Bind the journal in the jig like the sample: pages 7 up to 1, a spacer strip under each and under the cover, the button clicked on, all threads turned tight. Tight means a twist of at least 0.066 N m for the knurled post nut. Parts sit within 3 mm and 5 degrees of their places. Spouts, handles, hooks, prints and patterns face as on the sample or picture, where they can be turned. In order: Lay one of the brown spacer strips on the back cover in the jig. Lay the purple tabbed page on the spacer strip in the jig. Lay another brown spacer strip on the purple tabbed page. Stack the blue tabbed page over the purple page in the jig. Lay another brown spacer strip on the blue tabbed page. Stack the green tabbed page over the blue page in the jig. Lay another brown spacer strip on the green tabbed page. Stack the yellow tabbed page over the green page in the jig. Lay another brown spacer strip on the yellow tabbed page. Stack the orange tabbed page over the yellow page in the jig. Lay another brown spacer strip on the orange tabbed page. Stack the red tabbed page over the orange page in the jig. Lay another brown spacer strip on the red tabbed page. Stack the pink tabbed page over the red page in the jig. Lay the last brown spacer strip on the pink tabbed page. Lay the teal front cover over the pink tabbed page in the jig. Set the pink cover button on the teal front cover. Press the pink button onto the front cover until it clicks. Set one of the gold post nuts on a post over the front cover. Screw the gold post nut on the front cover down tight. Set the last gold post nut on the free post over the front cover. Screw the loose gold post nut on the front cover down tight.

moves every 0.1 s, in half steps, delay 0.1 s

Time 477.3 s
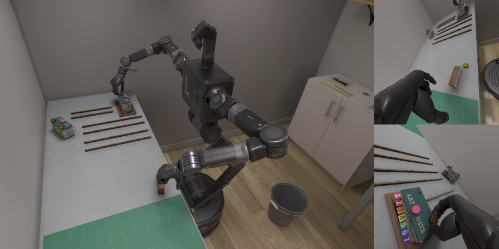C536 R394716629500600500434500425019t515530624i524564625m507563626r490543556l478541551e475636669 L493704425500600500589500454052t515499624i515407625m506456574r491460566l479461560e586632418

R500502500500556500500
R499502502502552501500
R499500502502546501500e498466495
R500500500500540500500
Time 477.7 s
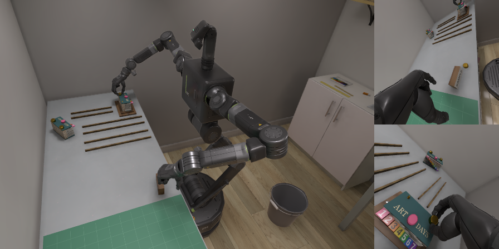C536 R394715630499600501411500454019t515530624i524564625m507563626r490543556l478541551e476629669 L493704425500600500589500454052t515499624i515407625m506456574r491460566l479461560e586632418

R500500500498524499500
hold
R499500502
hold
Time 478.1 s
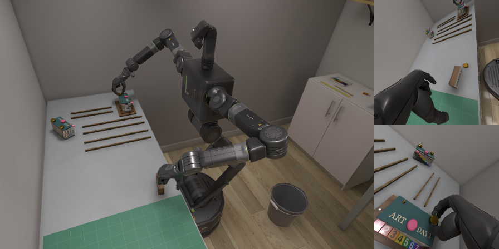C536 R394715629500600500407499463019t515530624i524564625m507563626r490543556l478541551e476627668 L493704425500600500589500454052t515499624i515407625m506456574r491460566l479461560e586632418

hold
R500502500501510498500
R500502500501526498500
R502502501501544498500
R502502501500560500500
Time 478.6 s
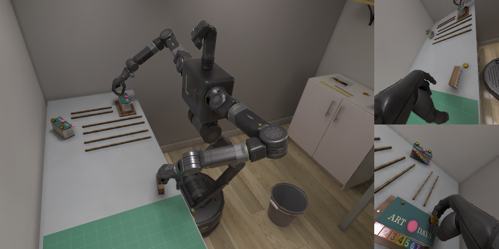C536 R394716629500600500403500474019t515530624i524564625m507563626r490543556l478541551e476628668 L493704425500600500589500454052t515499624i515407625m506456574r491460566l479461560e586632418

R499500502502570501500
R499500502502582501500
R500502500500594500500
R500502500500586500500
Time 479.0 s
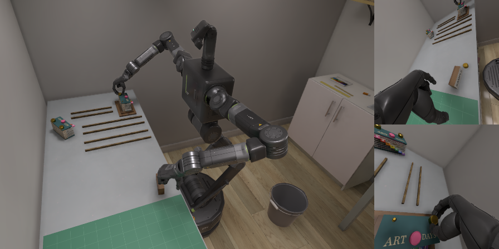C536 R394715630500600500403500525019t515530624i524564625m507563625r490543556l478541551e473636668 L493704425500600500589500454052t515499624i515407625m506456574r491460566l479461560e586632418

R500502500500562500500
R500500500501536498500
hold
hold
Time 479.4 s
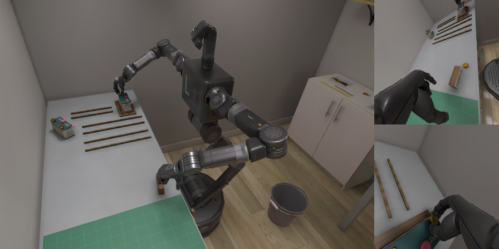C536 R394716629500600500420500560019t515530624i524564625m507563625r490543556l478541551e470645667 L493704425500600500589500454052t515499624i515407625m506456574r491460566l479461560e586632418

hold
R500500500500514500500
R498502499500534500500
R498502499500566500500
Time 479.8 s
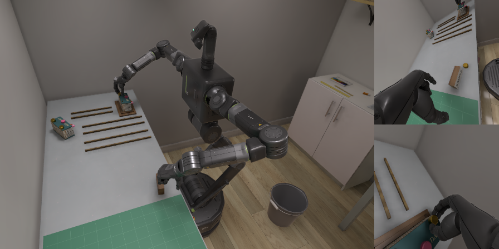C536 R395715629500600500424499565019t516530624i524564625m507562625r490543556l478541551e468648666 L493704425500600500589500454052t515499624i515407625m506456574r491460566l479461560e586632418

R498502499500588500500
R498502499500602500500e443584442
R498500499501600498500
R501500498501580498500e454534452
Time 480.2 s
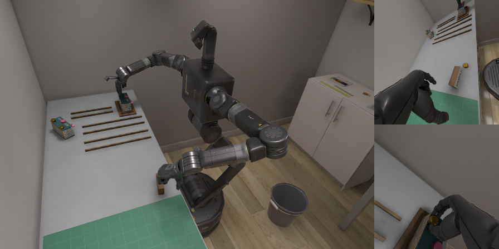C536 R394716629499600500475500597019t515529624i523563625m507562625r490543556l478541551e458664655 L493704425500600500589500454052t515499624i515407625m506456574r491460566l479461560e586632418

R501500498501554498500e465496472
R502500501500528500500
hold
hold
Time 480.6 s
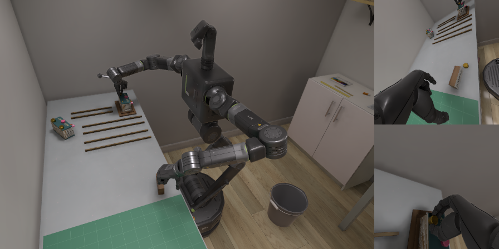C536 R394716629499600500509500600019t515529624i523563625m507562625r490543556l478541551e454664652 L493704425500600500589500454052t515499624i515407625m506456574r491460566l479461560e586632418

hold
R500500500
Rt500505499i500497500m500497499
Rt499500500i500499500m500499500
Rt500499500i500501500m500501500
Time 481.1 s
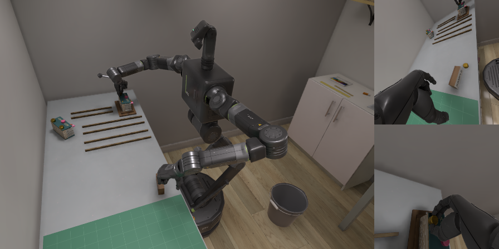C536 R394716629499600500509500600019t515528624i524563625m507562625r490543556l478541551e454664652 L493704425500600500589500454052t515499624i515407625m506456574r491460566l479461560e586632418

R500500500t500499500i500502500m500502500
Rt500498500i500503500m500503500
Rt500498500i500503500m500503500
Rt500497500i500502500m500503500
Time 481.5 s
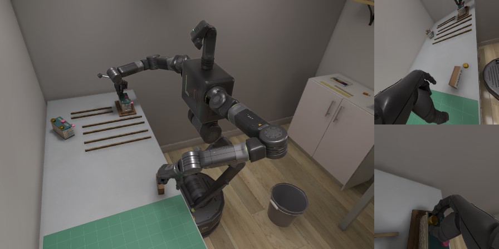C536 R395716629500600500509500600025t515526624i524567625m507565626r490543556l478541551e454664652 L493704425500600500589500454052t515499624i515407625m506456574r491460566l479461560e586632418

Rt500499500m500504500r500499502l500499502
Ri500501500r500500504l500498505
Rr500499503l500499504
R500496500500490500500i500501500r500498506
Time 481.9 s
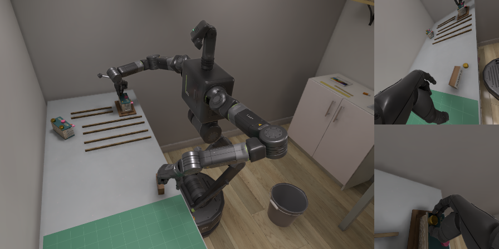C536 R395716629500600500509500600029t515525624i524568625m507569626r490542559l478540555e454664652 L493704425500600500589500454052t515499624i515407625m506456574r491460566l479461560e586632418

R499492502500472500500i500501500m499500500l500500502
R499490502500444500500r500500503
R499494502500414500500r500500502
R500498500500394500500r500500502l501500502
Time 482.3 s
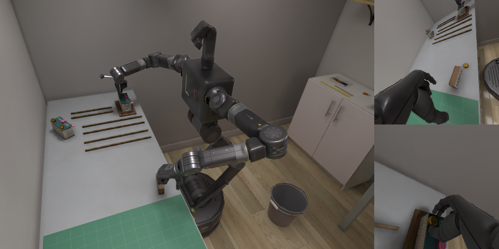C536 R394715629500600500473500596029t515525624i524569625m506569626r490541564l478540557e459658658 L493704425500600500589500454052t515499624i515407625m506456574r491460566l479461560e586632418

R500498500500382500500
R500498500500380500500
R500498500500380500500l500500501
R501498498498388499500
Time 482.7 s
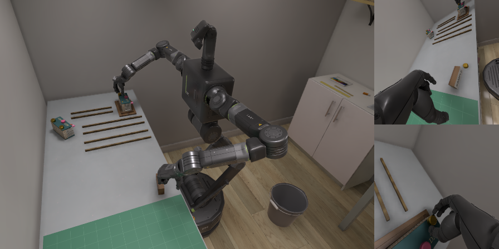C536 R395715629500600501411500545030t515525624i524569625m506569626r490541566l479540558e472641668 L493704425500600500589500454052t515499624i515407625m506456574r491460566l479461560e586632418

R499498497497406501500
R498498499497416501500l500499501
R497500501498426499500
R496498500498440499500
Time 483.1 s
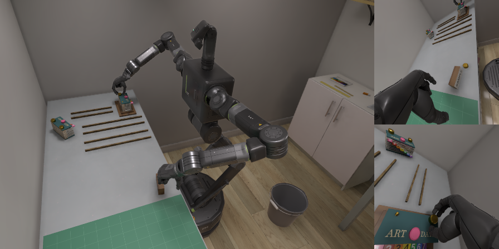C536 R395715629501600501401501485030t515525624i524569625m506569626r490541566l478539560e478630669 L493704425500600500589500454052t515499624i515407625m506456574r491460566l479461560e586632418

R496498500499448502500
R497498501499450502500
R497498501500450500500
R498498499500446500500
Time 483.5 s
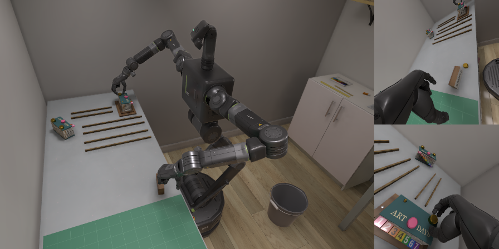C536 R395714630500600501412500452030t515525624i524569625m506569626r490541566l478539560e477630669 L493704425500600500589500454052t515499624i515407625m506456574r491460566l479461560e586632418

R499500497500442500500
R499500497500438500500
R497500496500434500500
R497498496500418500500
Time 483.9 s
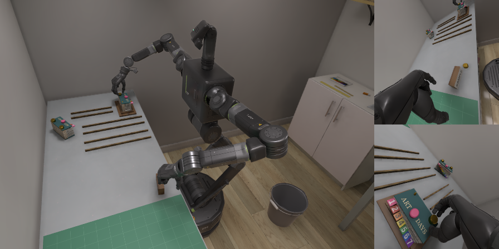C536 R395715630500600501439501420030t515525624i524569625m506569626r490541566l478539560e475637669 L493704425500600500589500454052t515499624i515407625m506456574r491460566l479461560e586632418

R499498497500398500500
R499498497500384500500
R498500499500378500500
R498502499500380500500e415566428
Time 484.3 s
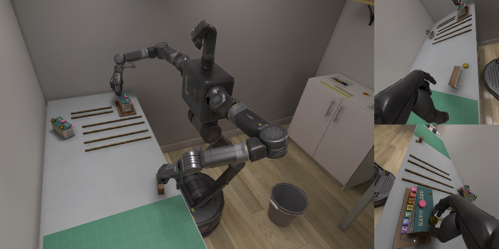C536 R394714629499600500511500401030t515525624i524569625m506569626r490541566l478539560e462652661 L493704425500600500589500454052t515499624i515407625m506456574r491460566l479461560e586632418

R498500499501386498500
R498498499503404499500
R501498498503432499500
R502502501504462500500
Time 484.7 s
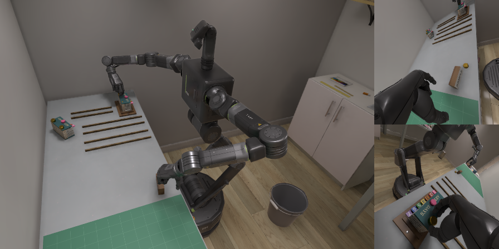C536 R394715629500600499570499428030t515525624i524569625m506569626r490541566l478539560e449659649 L493704425500600500589500454052t515499624i515407625m506456574r491460566l479461560e586632418

R501506503t500502500i500499500m500498500
R501506503t500505500i500496500m500494500
R500502500500500500500i500496500
Rt500504500i500496500m500494499
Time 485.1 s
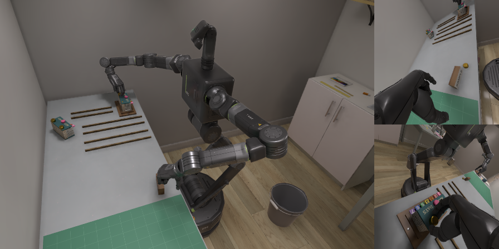C536 R394715629500600500574500433023t515528624i524566625m506565626r490541566l478539560e448659648 L493704425500600500589500454052t515499624i515407625m506456574r491460566l479461560e586632418

Rt500499500i500495500m500499499
R500500500
Ri500495500
Rt500505499i499499499m500498499
Rt501510498i499498499m500496499r500500498l501501498
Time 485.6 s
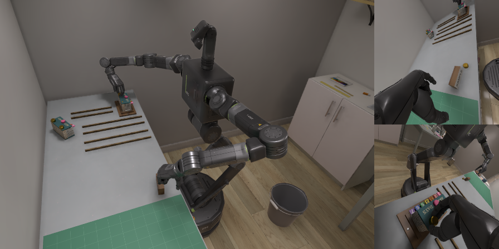C536 R394716629500600500574500433021t515527624i524562626m506564625r490541566l478539560e448659647 L493704425500600500589500454052t515499624i515407625m506456574r491460566l479461560e586632418

Ri499497499m500495499r500500497
Rl501501497
Ri499496499r500500497
Rr500500497l500500498
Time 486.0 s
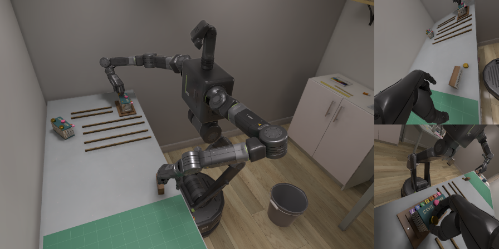C536 R394716629500600500574500433019t515529624i524562625m506564625r490541562l479540557e448659647 L493704425500600500589500454052t515499624i515407625m506456574r491460566l479461560e586632418

Rt500507498l500500498
Rr500500497l500500498
hold
R500498500500506500500r500501497l500501498
R498498499500520500500
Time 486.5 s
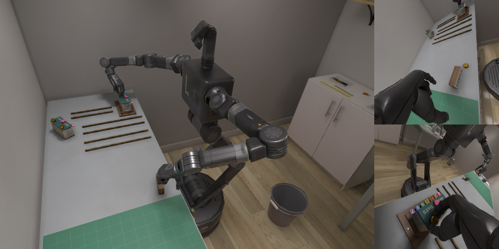C536 R394716629500600500574500432019t515529624i523562625m506564625r490541559l479540554e448659648 L493704425500600500589500454052t515499624i515407625m506456574r491460566l479461560e586632418

R499500497500542500500
R499500497500572500500i500497499r499501499l500501498e546482548
R503500499500594500500
R503500499500602500500t501509498m500496498r500501499
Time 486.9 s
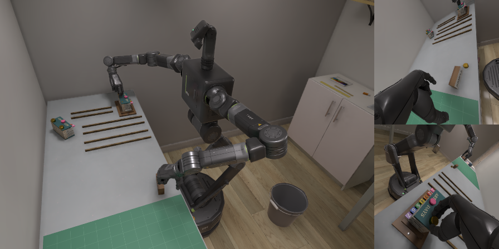C536 R394716629500600501537501407019t515528624i524562625m506563625r490542557l478542552e456656656 L493704425500600500589500454052t515499624i515407625m506456574r491460566l479461560e586632418

R501498498498596499500t501510498i499496499m500495498r500501499
R501498498498574499500t501511498m500494498
R501498498498546499500
R499500497500522500500t501511497
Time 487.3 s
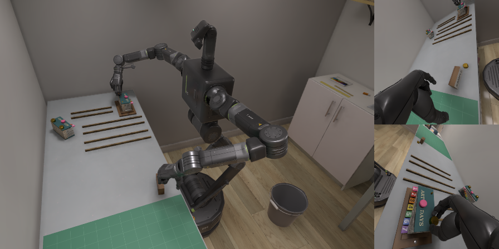C536 R395716629501600500485500401019t514529624i524562625m506563625r490543556l478542551e467648665 L493704425500600500589500454052t515499624i515407625m506456574r491460566l479461560e586632418

Rt501509498i500497499
Rt501507498m500495498
hold
Rt501508498
R500498500500512500500t502514496i499495498m500493497
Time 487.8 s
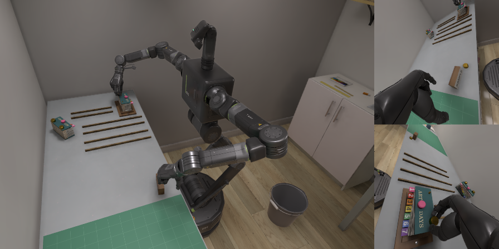C536 R395716629500600500482500402019t515528624i524562625m506563625r490543556l478542551e467647665 L493704425500600500589500454052t515499624i515407625m506456574r491460566l479461560e586632418

R501498498500528500500t502515496
R501500498500552500500t502516496i499494499m499492497
R499500497500574500500
R501498498500572500500t502517495i499493498m499490496
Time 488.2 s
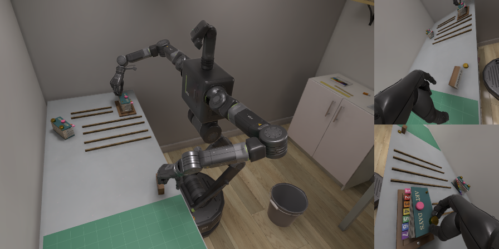C536 R394716629500600500458500409018t515529624i524562625m506563625r490543556l478542551e473640668 L493704425500600500589500454052t515499624i515407625m506456574r491460566l479461560e586632418

R499500497500556500500t502519494i498492497m500489496
R499500497500530500500t503517495i498493498m500490496
R498500499500512500500t505519494i498493498m500489495
Rt506521493i499492497m500487494
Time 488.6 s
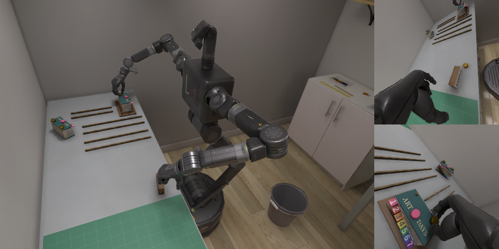C536 R395716628500600500431500428017t513530624i524561625m506564625r490543556l478542551e476635669 L493704425500600500589500454052t515499624i515407625m506456574r491460566l479461560e586632418

hold
hold
hold
R499500497500514500500
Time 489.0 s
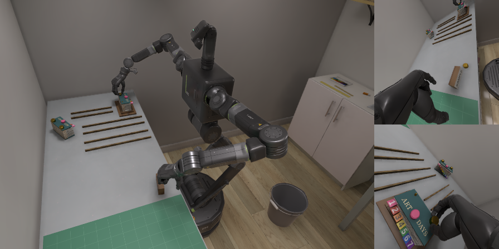C536 R395716629500600500430500428017t514530624i525560625m506563625r490543556l478542551e476635669 L493704425500600500589500454052t515499624i515407625m506456574r491460566l479461560e586632418

R498500499500530500500
R498500499501542498500
R498500499503546499500
R499500497502548501500
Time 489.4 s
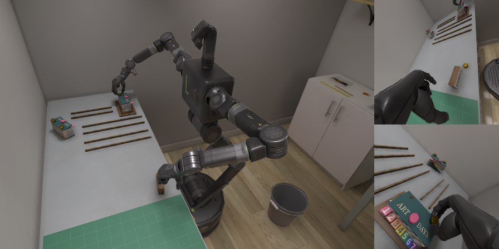C536 R394716628501600501415501448017t513530624i525560625m507564625r490543556l478542551e476631669 L493704425500600500589500454052t515499624i515407625m506456574r491460566l479461560e586632418

R498500499500548500500
R498500499498546499500t509520493i498493498
R497500501500540500500
R497500501500524500500
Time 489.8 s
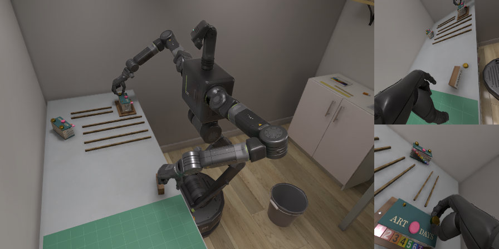C536 R394716628500600500403500475014t517532624i524558624m507565625r490543556l478542551e476629669 L493704425500600500589500454052t515499624i515407625m506456574r491460566l479461560e586632418

R496500503500510500500t502518494i498496499m499484493
R498500504t497514495
Rt494511496m499485493
Rt494510497i500497499m499491498
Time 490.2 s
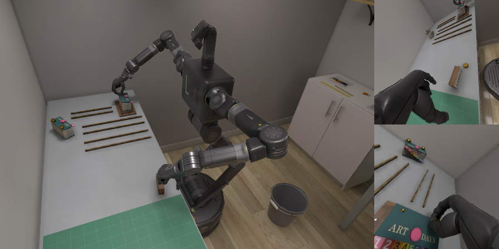C536 R394715627500600500402500479000t522543620i522555624m506556622r490543556l478542551e476629669 L493704425500600500589500454052t515499624i515407625m506456574r491460566l479461560e586632418

Ri500495498
Rt496508497
R500502504t496505498i499496499m500496499r500500501l500500501
R500500504t495498501i500501500m500499500r500499504
Rt494486503i501509501m501508501r500498508l501498504
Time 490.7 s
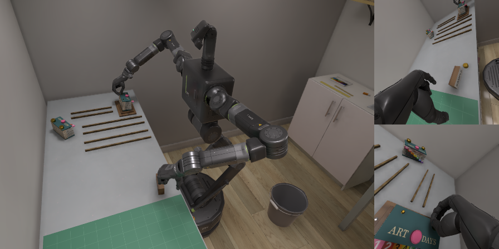C536 R394715628500600500402500479000t521544620i523555624m506557624r490543557l478542552e477629669 L493704425500600500589500454052t515499624i515407625m506456574r491460566l479461560e586632418

R498498504t494480504i501514502m501513502r500498507l501497507
R498498504t493478503m500513501
Rt492479503m500506501r500500502
Rt492482502m500501500r500500502l500500502
